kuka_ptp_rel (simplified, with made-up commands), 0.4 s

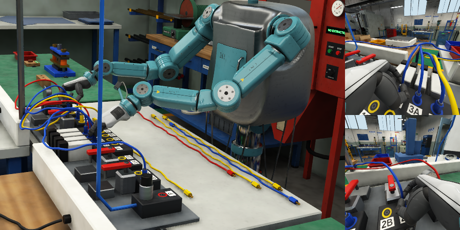R joints 31 27 -6 69 40 -43 39, 635 -356 74, 39 53 -75, 82 -57 2, 0, tips 19 37 104, 20 53 106, 7 45 65. L joints 47 -2 -46 58 -14 -55 111, 661 23 74, 47 -46 -75, -71 -70 -1, 0, tips 19 -37 104, 19 -53 106, 6 -45 62. Torso joints 385. Base. Camera 1204 1595 633, -45 -85 -28, -89 46 6

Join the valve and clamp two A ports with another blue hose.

R: PTP_REL {A1 0.24, A2 0.29, A3 0.23, A4 2.08, A5 -1.04, A6 -1.94, A7 1.61}
R: GRIP(0.4)
R: SET_thumb({thumb_x 0.9, thumb_y 2.1, thumb_z -1.8})
R: SET_index({index_x 1.8, index_y -1.9, index_z -2.8})
L: PTP_REL {A1 0.39, A2 0.13, A3 0.46, A4 2.08, A5 0.76, A6 -2.01, A7 -1.25}
L: GRIP(0.6)
